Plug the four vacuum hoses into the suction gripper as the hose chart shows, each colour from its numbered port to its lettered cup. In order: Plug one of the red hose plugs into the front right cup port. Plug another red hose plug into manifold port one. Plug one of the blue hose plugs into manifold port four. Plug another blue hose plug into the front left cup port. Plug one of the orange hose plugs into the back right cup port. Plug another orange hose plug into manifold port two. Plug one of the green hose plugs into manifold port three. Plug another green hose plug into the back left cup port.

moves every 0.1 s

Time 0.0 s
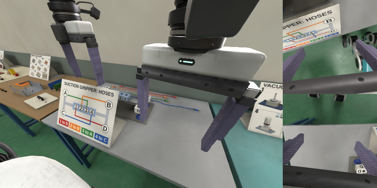C533 R516551284500600500414500551128e580503251 L449541333500600500586500449128e395493285 E531533

hold
R500497500 L500497500
R500492500e500492500 L500492500e500492500
R500487500e500486500 L500487500e499486500
R500487500e501486500 L500488500e499486500
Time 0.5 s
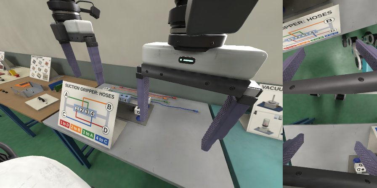C533 R516551284500600500414500551128e580504250 L449541333500600500586500449128e395494285 E531533

L500494500e499493500
R500499500
hold
hold
hold
hold
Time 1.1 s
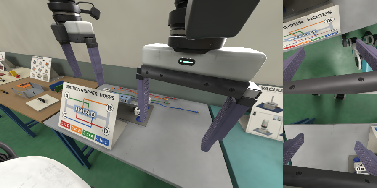C533 R516551284500600500414500551128e580503251 L449541333500600500586500449128e395493285 E531533

B507500504
B521500510
B532500515
B533501516
B522501511
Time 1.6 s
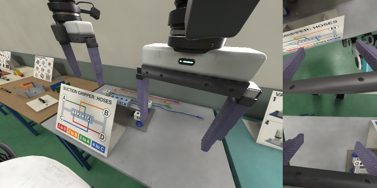C534 R516551284500600500414500551128e579503248 L449541333500600500586500449128e394493284 E531533

hold
hold
B499500500
B502500501
B504500502
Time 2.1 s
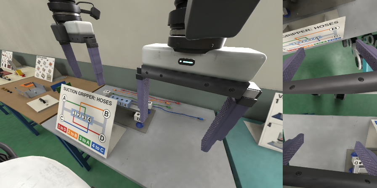C533 R516551284500600500414500551128e580503250 L449541333500600500586500449128e395493285 E531533

B505500503
B506500503
B506500503
B507500503
B507500503
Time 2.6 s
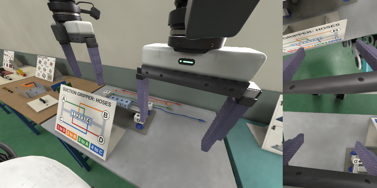C533 R516551284500600500414500551128e580503250 L449541333500600500586500449128e395493285 E531533

B508500504
B509500505
B509500505
B509500504
B510500504
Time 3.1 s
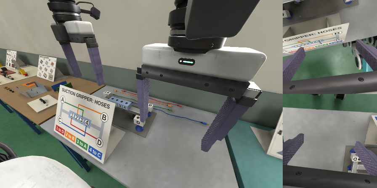C533 R516551284500600500414500551128e580503250 L449541333500600500586500449128e395493285 E531533

B510500505
B510500506
B510500506
B511500505
B511500505
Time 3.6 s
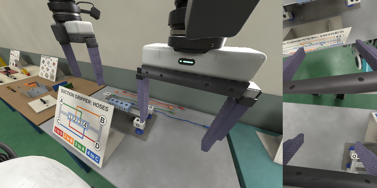C533 R516551284500600500414500551128e580503250 L449541333500600500586500449128e395493285 E531533

B510500505
B510500505
B510500505
B509500505
B509500504
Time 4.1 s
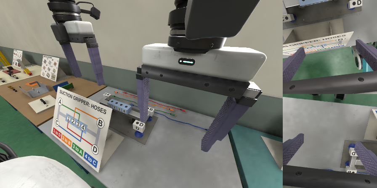C533 R516551284500600500414500551128e580503250 L449541333500600500586500449128e395493285 E531533

B509500504
B508500504
B507500504
B506500503
B506500503
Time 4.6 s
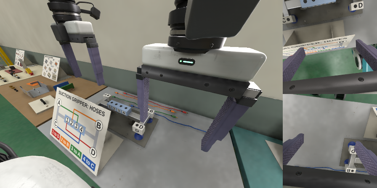C533 R516551284500600500414500551128e580503250 L449541333500600500586500449128e395493285 E531533

B505500502
B504500502
B504500502
hold
B502500501
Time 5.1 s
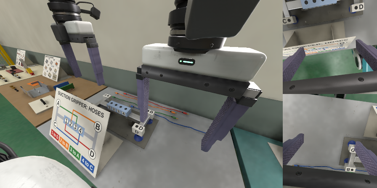C533 R516551284500600500414500551128e580503250 L449541333500600500586500449128e395493285 E531533

hold
hold
hold
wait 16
B496500505
B489500515
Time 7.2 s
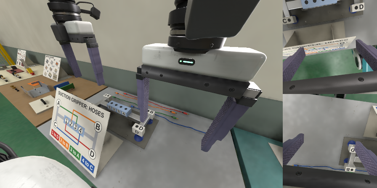C533 R516551284500600500414500551128e580503250 L449541333500600500586500449128e394493285 E531533

B479500527
L497499498 B470499539
B462498549
B456497557
R499500499 B450497564
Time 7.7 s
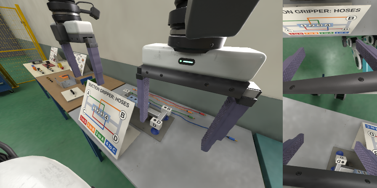C533 R516551284500600500414500551128e580503250 L449541333500600500586500449128e394493285 E531533

B446497570
L499500498 B444496574
B444496575
B445496573
L500499500 B447496570
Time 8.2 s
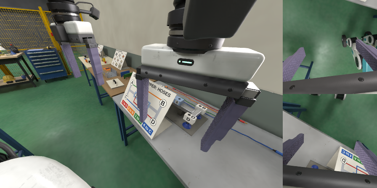C533 R516551284500600500414500551128e580503251 L449541333500600500586500449128e394493285 E531533

B450497565
L501499500 B455498558
L502500501 B462498550
B470499540
B479499529
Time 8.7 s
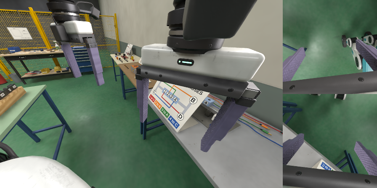C533 R516551284500600500414500551128e580503251 L449541333501600500586500449128e395493286 E531533

B488500517
R502500501 L503500501 B496500507
B503500507
L501501501 B509500516
B515501528
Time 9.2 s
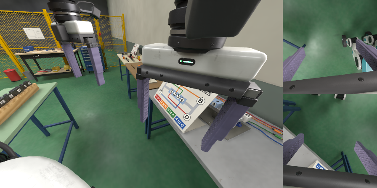C533 R516551284500600500414500551128e580503251 L449541333500600500586500449128e394493286 E531533

L498501501 B520501539
B524501548
R500501501 B528501556
B531502563
R499500501 B534502569
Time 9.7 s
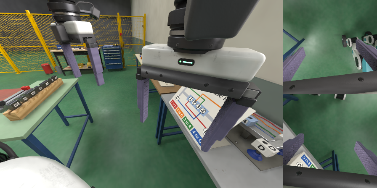C533 R516551284500600500414500551128e580503251 L449541333500600500586500449128e394493286 E531533

B536503573
L499500500 B538503575
B539503576
B538502576
B537502574
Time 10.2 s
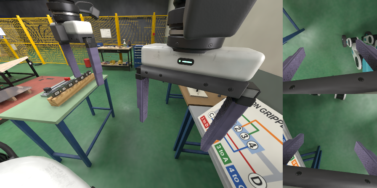C533 R516551284500600500414500551128e579503250 L449541333500600500586500449128e394493285 E531533

B535502570
B533502565
B530502559
B526502551
B521501542
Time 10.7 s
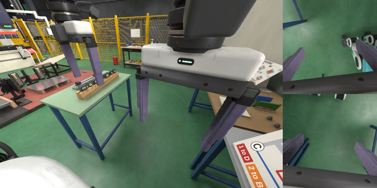C533 R516551284500600500414500551128e579503250 L449541333500600500586500449128e394493285 E531533

B516500533
L501499499 B511500522
R501500499 B506500511
L501500500 B503500501
B505500490
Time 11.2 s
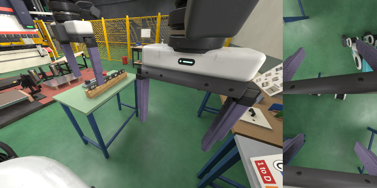C533 R516551284500600500414500551128e580503250 L449541333500600500586500449128e395493285 E531533

B511500479
B518500469
L502501502 B525499460
B530499451
R502500500 L502500501 B533498443
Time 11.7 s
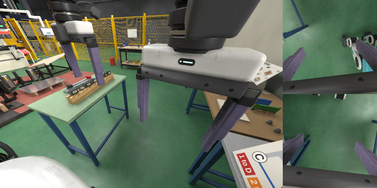C533 R516551284500600500414500551128e580503251 L449541333500600500586500449128e395493286 E531533

B537498436
B540497431
B542497427
L501500500 B544497424
B545497423
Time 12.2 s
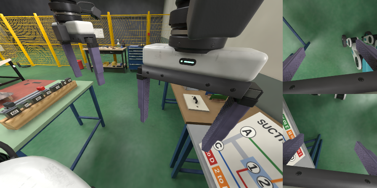C533 R516551284500600500414500551128e580503250 L450541333500600500586500449128e395493286 E531533

L501500500 B544497423
B543497425
B541497429
B538497434
B534498440
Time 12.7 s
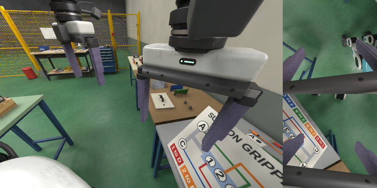C533 R516551284500600500414500551128e580503250 L450541333500600500586500449128e395493285 E531533

B530499447
B526499456
L499500499 B521499465
L499500499 B514500475
B508500485
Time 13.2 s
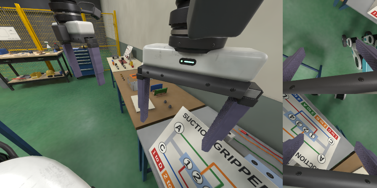C533 R516551284500600500414500551128e580503250 L450541333500600500586500449128e395493285 E531533

R497499499 L497499498
hold
hold
hold
hold
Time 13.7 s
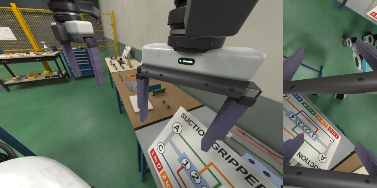C533 R516551284500600500414500551128e580503251 L449541333500600500586500449128e395493285 E531533

E497500
E480501
E453503
E420505
E390507
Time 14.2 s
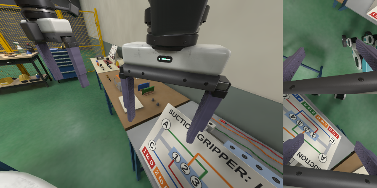C534 R506551286500600500407500536128e575503264 L432541323500600500593500464128e386493267 E521534

E367508
E355508
E353508
E363508
E383507
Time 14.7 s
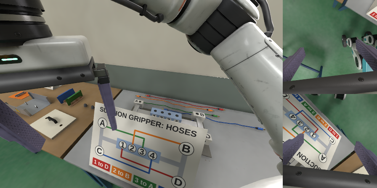C536 R463550275500600500408500461128e528502307 L384540251500600500592500539128e391492178 E477536

E412505
E447503
hold
hold
hold
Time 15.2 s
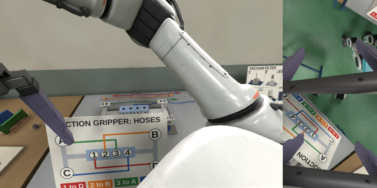C537 R450549262500600500424500435128e503502312 L383539215500600500576500565128e411491148 E459537

hold
hold
hold
R499496513496502501500e515497510
R499492528491505503500e528500523
R501488541486507506500e536512535
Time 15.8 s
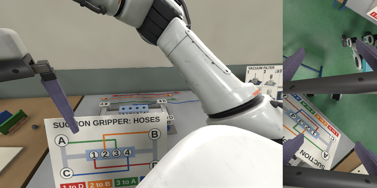C537 R450547270496599491421491439128e509502317 L383539214500600500576500565128e411492148 E459537

R501487548483508509500e542522540
R503487551482510511500
R505489551482511512500
R506491550483511513500
R507494548484511514495
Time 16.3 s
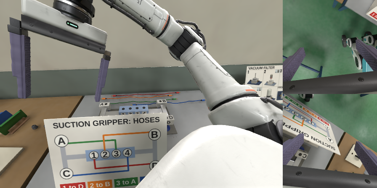C537 R453541298469587461418455464128e535517336 L383539214500600500576500565128e411492147 E459537

R507498545484512515500
R508502542485514515489
R509505540485515515500
R509509538486515514492e553529496
R508513535486516513500
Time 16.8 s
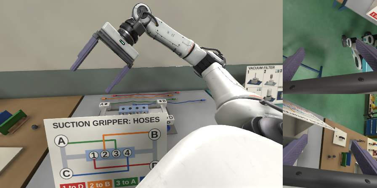C537 R457543321435560453431427503109e564536339 L383539214500600500576500565128e411491147 E459537

R508516532486518512490
R508519530487519511500
R508521527487519510488
R508523523487520509500
R507523520487520508486
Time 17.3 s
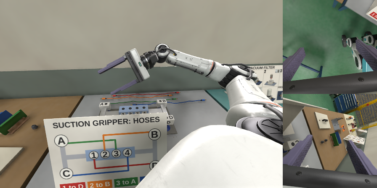C537 R462555336410534471456422545077e589546329 L383539214500600500576500565128e411491147 E459537

R506522517487521507500
R506521515487521506486
R504519513488521506500
R502516514488522506487
R501513517488522506500
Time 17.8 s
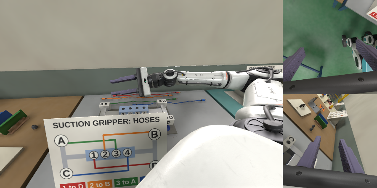C537 R464565344402518504491434574046e601544320 L383539214500600500576500565128e411491147 E459537

R500510522488522506491
R498511529488522505500
R497512537488522503500
R497516546488522501500
R495521552487522500500
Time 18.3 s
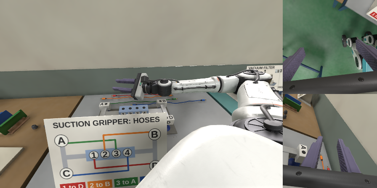C537 R463573365410518541529453584037e598548323 L383539214500600500576500565128e411491148 E459537

R491526553486519498500e470509521
R487530551485516497503
R483532547483513497500
R479536541482510496500
R475538536481508496500
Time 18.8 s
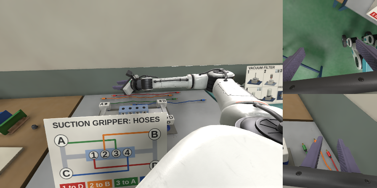C537 R454591390425539553548478585040e579551334 L383539214500600500576500565128e411491147 E459537

R474541533481508497503
R478542533482509497496
R485542533484510497500
R493531531489510497500
R498519526494509498500
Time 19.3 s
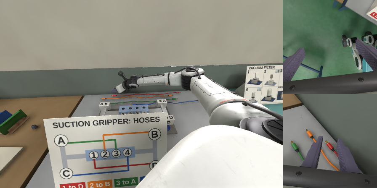C537 R446612408436558551562499578036e554551340 L383539214500600500576500565128e412491147 E459537

R500508515497506499500
hold
hold
hold
R494511505
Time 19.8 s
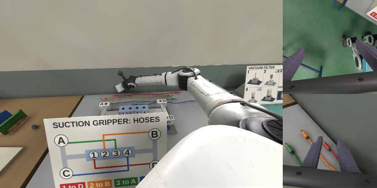C537 R445614411439559553565500576036e551552341 L383539214500600500576500565128e411491148 E459537

R488523510
R485527511
R487525510
R493522506
R498519503
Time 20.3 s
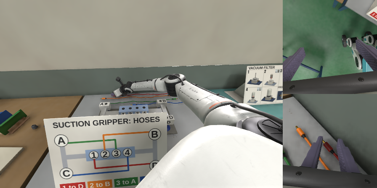C537 R440628415438559552565500576036e538558339 L383539214500600500576500565128e411491148 E459537

R500514501
R500509500
R500504501
hold
hold
